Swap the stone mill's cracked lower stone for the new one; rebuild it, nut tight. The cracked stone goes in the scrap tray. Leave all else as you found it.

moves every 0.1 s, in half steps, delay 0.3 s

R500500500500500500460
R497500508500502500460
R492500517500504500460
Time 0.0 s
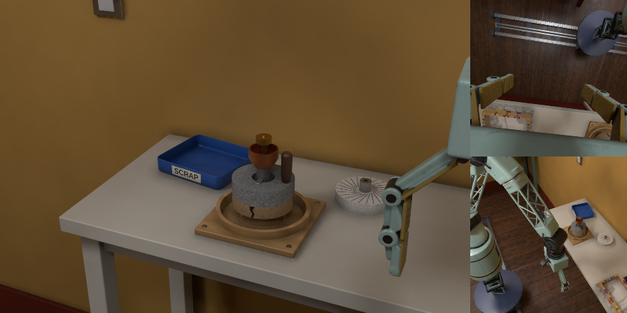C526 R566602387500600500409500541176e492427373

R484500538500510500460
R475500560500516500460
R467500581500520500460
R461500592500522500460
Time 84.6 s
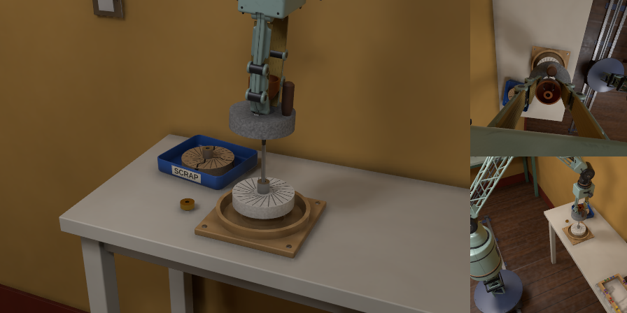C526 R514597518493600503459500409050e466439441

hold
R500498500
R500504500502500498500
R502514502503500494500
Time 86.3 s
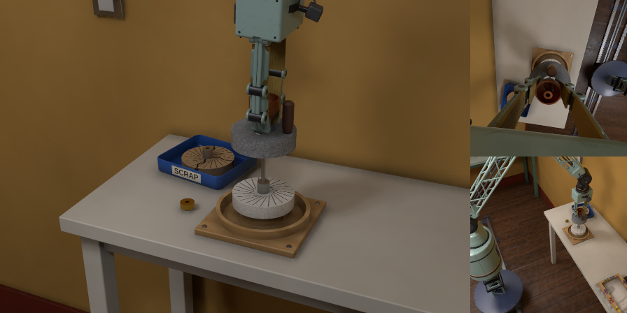C526 R514606518497600506459504409050e467441443

R500510500
R498508500
hold
R498494498
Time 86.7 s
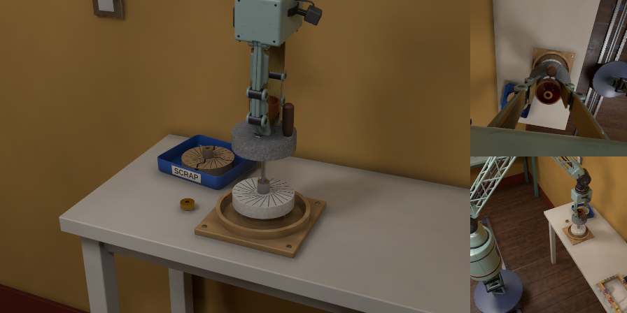C526 R514608519498600507459505409050e467441444

hold
hold
R500502500
R500512500
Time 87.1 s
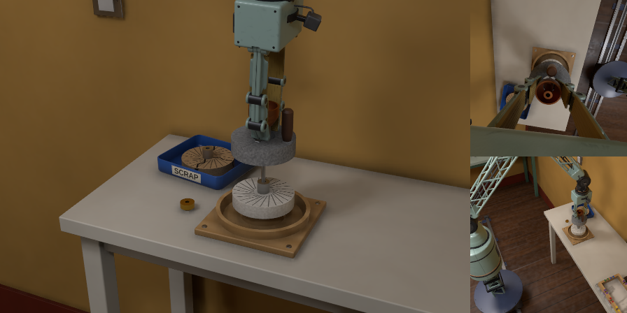C526 R514610519498600507459505409050e467442445

R500528500
R500540498
R500550498
R500552498
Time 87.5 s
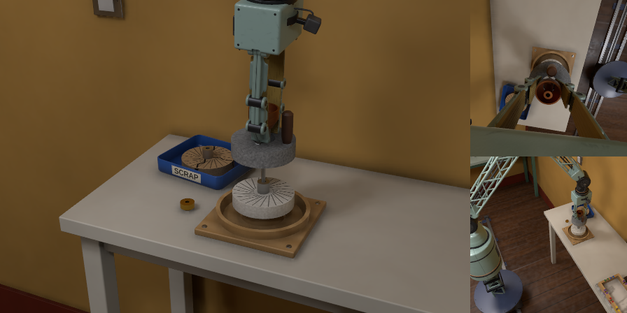C526 R514612519498600507459505409050e468443445

R498544498
R498536498
R498524498
R498514498
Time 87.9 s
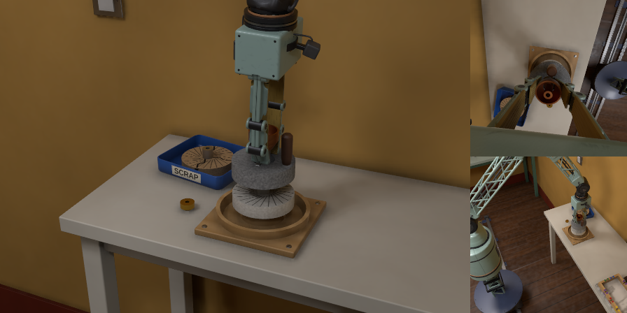C526 R514624518498600507459505409050e472449450

R498506498
R498504498500500500518
hold
hold
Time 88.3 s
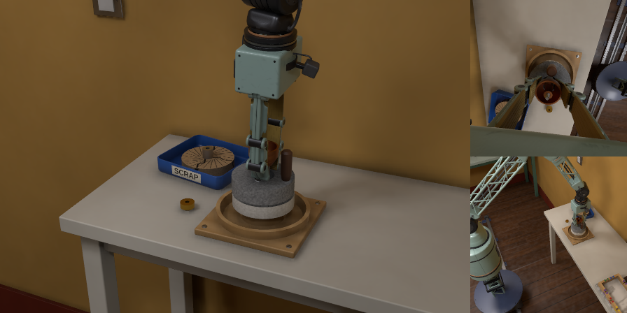C526 R514631519498600506459505409050e474453454

hold
hold
R500502500
R500500500
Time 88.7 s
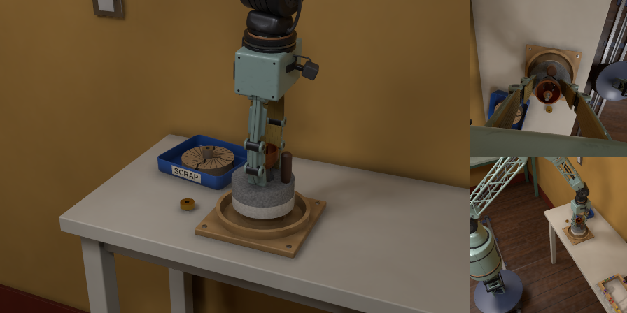C526 R514631518498600506459505409072e474454454

R500498500
R498498498500500500504
hold
R500500500
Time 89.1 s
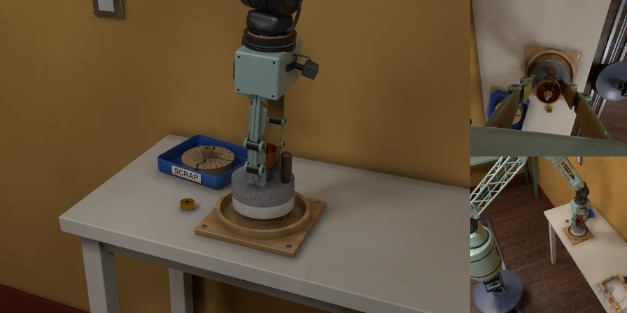C526 R514631519498600506459505409072e474453454

hold
hold
hold
R500488500
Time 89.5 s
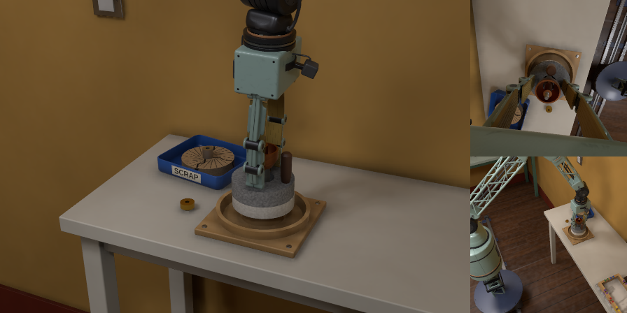C526 R514631518498600506459505409078e474453454

R500472500496500498500
R500446498494500497500
R498428500494500499500
R494412501494500499500
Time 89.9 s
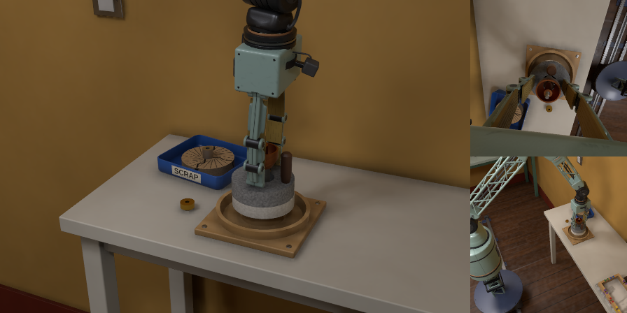C526 R514630518498600506459505409078e473453453

R485414506492500499500
R458434515
R431462522
R408488528
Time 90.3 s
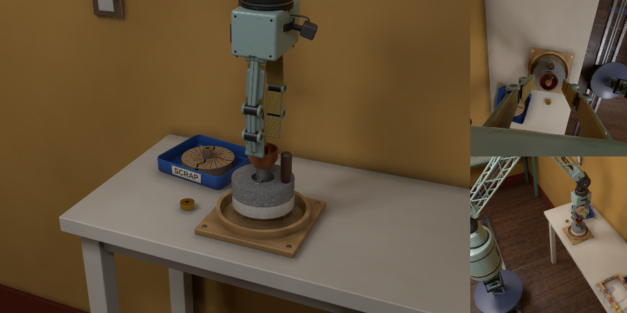C526 R513612518500600502459502409078e468445448

R400510531
R404534529
R414554527500500502470
R433578523
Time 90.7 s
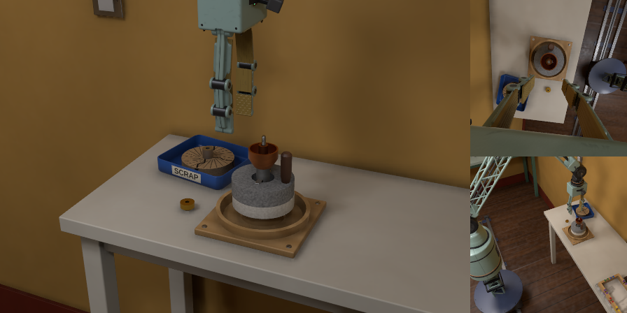C526 R500605523500600500459500409078e457440448

R448594516
R467602510
R479602508
R487596505
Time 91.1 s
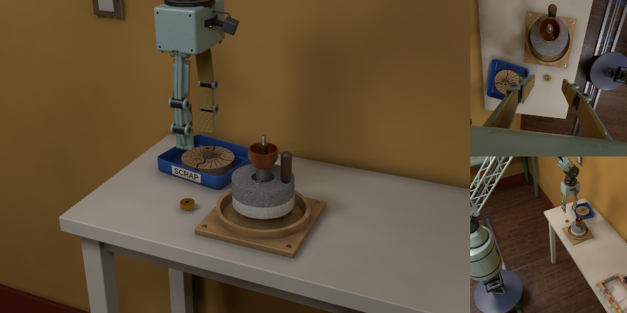C526 R480619529501600499459499409073e449444457

R494584501
R498560500
R500536498
R500516498
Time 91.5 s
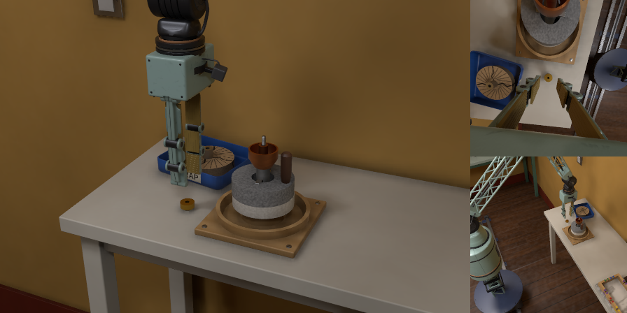C526 R476638531500600499459499409048e451456469

hold
hold
hold
R502506502
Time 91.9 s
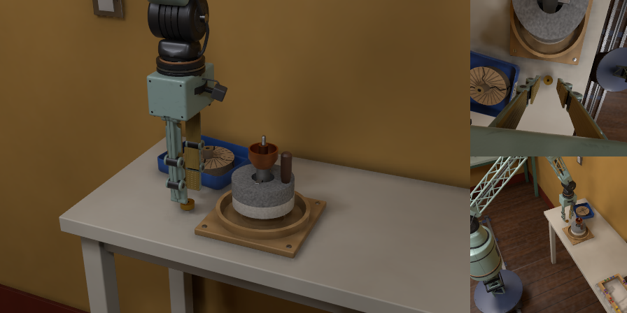C526 R475647530500600500459500409048e453462474

R502514502
R500526502
R500532500
R500528500
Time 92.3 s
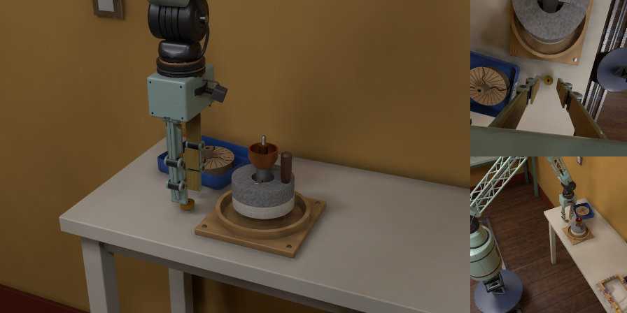C526 R475648531500600500459500409048e453462474

R500516500
R500506500502500498500
hold
hold
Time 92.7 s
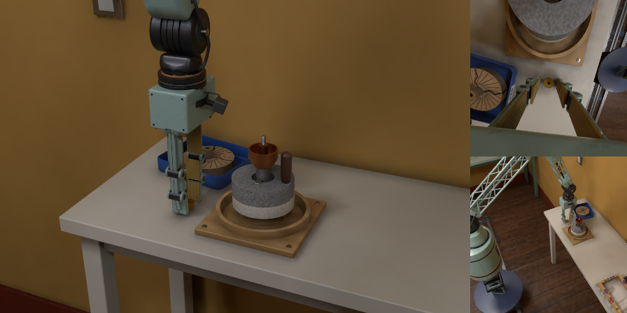C526 R476654531500600500459499409048e454467477

R500500500500500500460
R500502500500500500460
R500500500500500500460
R500500500500500500460
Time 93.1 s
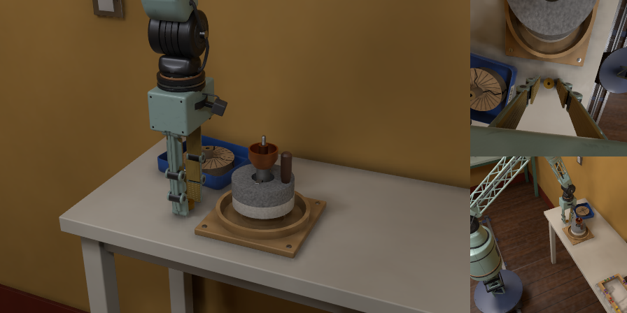C526 R476655531500600501459501409048e454467477

R500500500500500500468
hold
hold
hold
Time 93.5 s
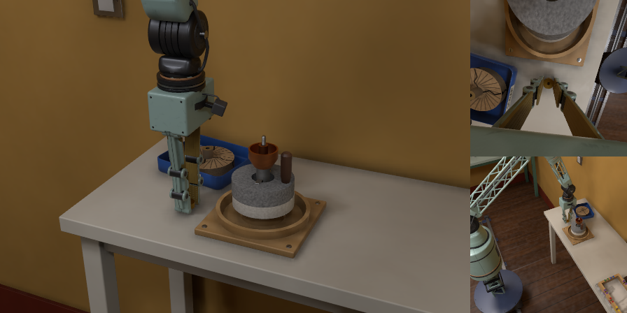C526 R476655531500600501459501409027e454467477

R500488500
R500472500500498500500
R500448498500488500500
R500430500500476500500
R502420498498468502500
R504420498498464502500
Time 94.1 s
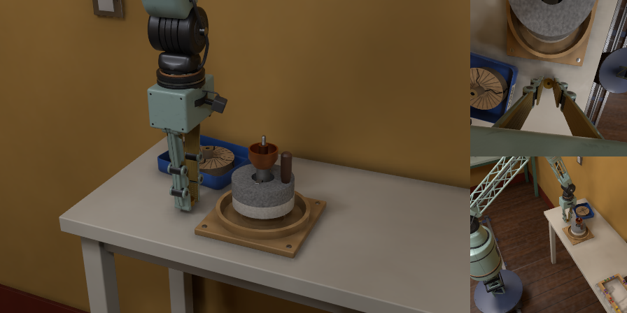C526 R476653531500600501459501409027e453465476

R508422497498462500500
R513422495498462500500
R523422495498462500500
R531426491498462500500
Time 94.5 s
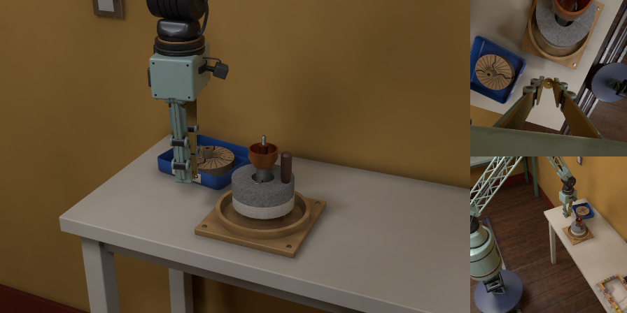C526 R476636530500600501481501402027e451454467

R538434486498462500500
R548440485500462500500
R558452482500462500500
R567462481498462500500
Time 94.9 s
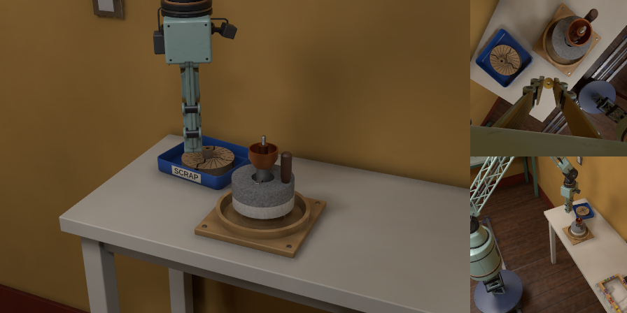C526 R480619529500600501510501401027e450445458

R571474478498462500500
R575482476498462498500
R575492476500464498500
R571500480500466498500
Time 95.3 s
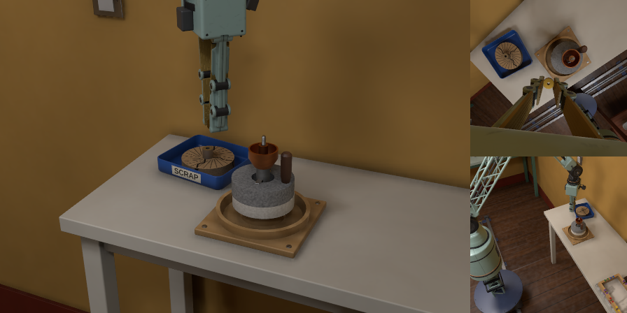C526 R493608525500600501539501408027e454440450

R554502484498472498500
R534500488498482498500
R517500494500492496500
hold
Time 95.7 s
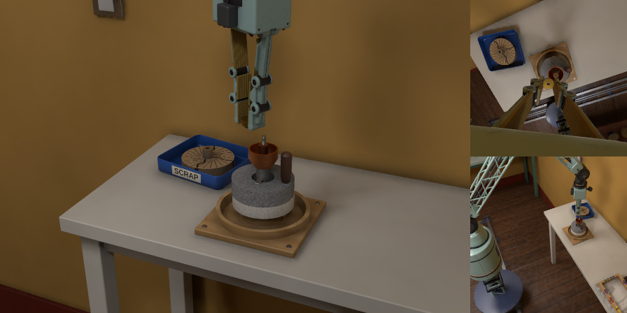C526 R509605520499600501563501422027e463441446

hold
hold
hold
hold
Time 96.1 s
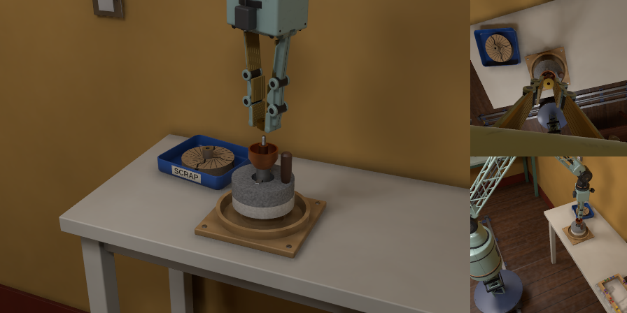C526 R513605518500600501569501428027e465441445

R500508502
R500514502
R500518502
R498516500
R500514500500500500500
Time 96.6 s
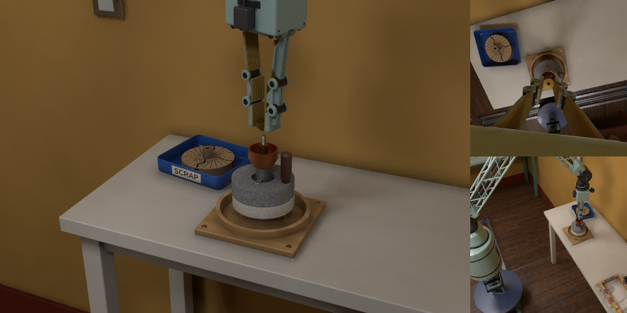C526 R513605518500600501569500428027e465442446

R500514500
R500514500
R500514500500506500500
R500508500500534500500
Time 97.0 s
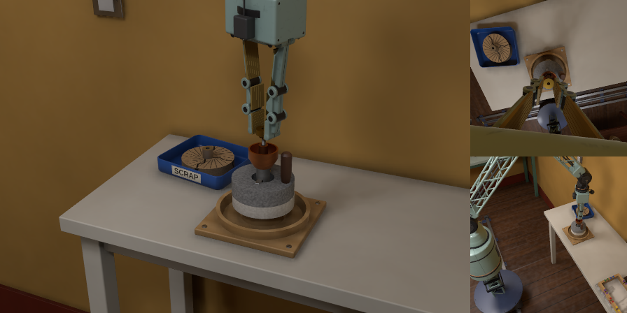C526 R513610519500600500569500428027e466444447

R500502500500564500500
R500502500500578500500
R500502500500580500500
R500502500500580500500
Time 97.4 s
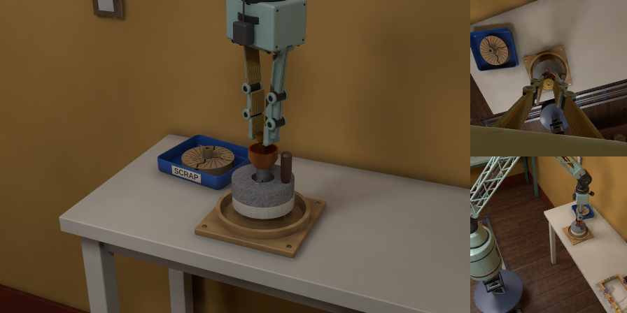C526 R513612519500600500561500421027e467445448

R500502500500578500500
R500502500500580500500
R500502500500580500500
R500502500500580500500
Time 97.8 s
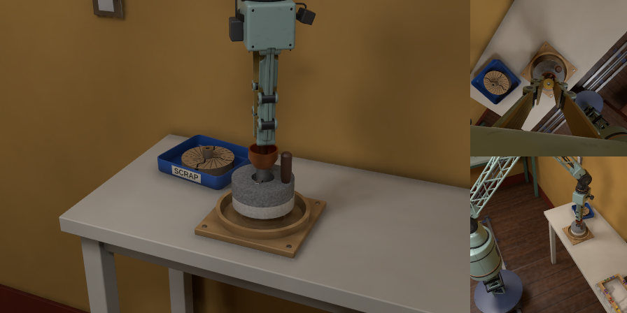C526 R513612519500600500505500400027e467445448

R500502502500580500500
R500502502500578500500
R500502502500578500500
R500502500502580500500
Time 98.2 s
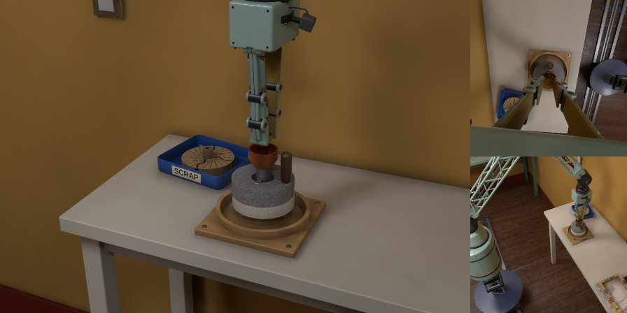C526 R513612519500600500447500415027e467445448

R500502500502580500500
R500502502500580500500
R500502502500580500500
R500502502500578500500
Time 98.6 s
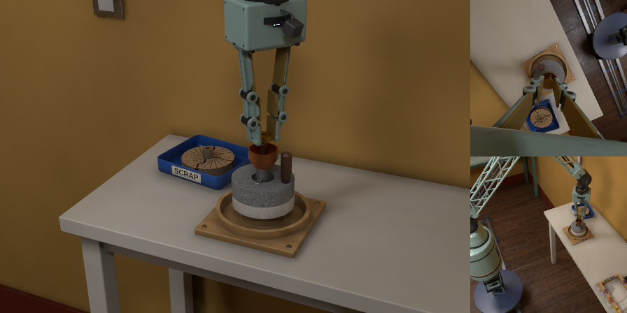C526 R513612519500600500411500454027e467445448

R500502502500578500500
R500502502502580500500
R502502500502580500500
R502502500500580500500
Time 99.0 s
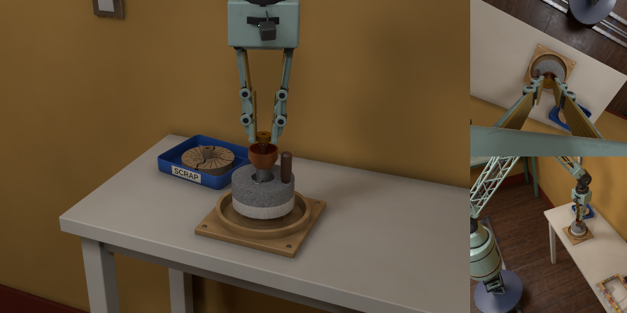C526 R513612519500600500402500520027e467445449

R500502502500580500500
R500502502502580500500
R502502500502580500500
R502502500500580500500
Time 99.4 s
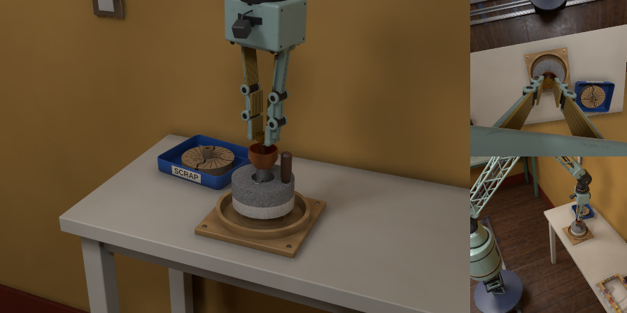C526 R513612519500600500431500572027e467445449

R502502500502580500500
R500502500502578500500
R502502500500580500500
R500502500500580500500
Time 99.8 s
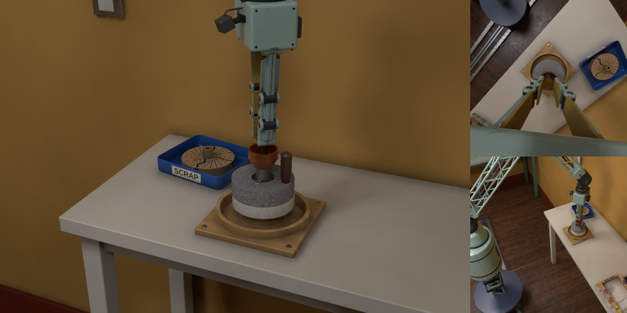C526 R513612519500600500478500597027e467445449

R502502500502580500500
R502502500500580500500
R502502500500580500500
R500502500502578500500
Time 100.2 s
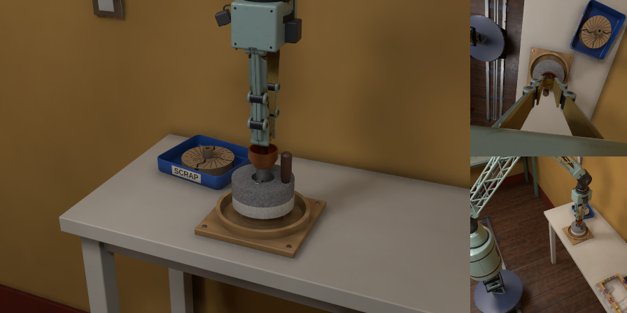C526 R513612519500600500544500590027e467445449

R500502500500578500500
R500502500500580500500
R500502500500580500500
R500502500500580500500
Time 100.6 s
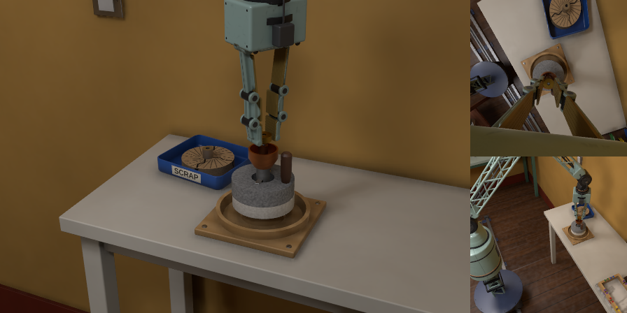C526 R513612519500600500587500548027e467445448

R500502500500558500500
R500502500500526500500
hold
hold
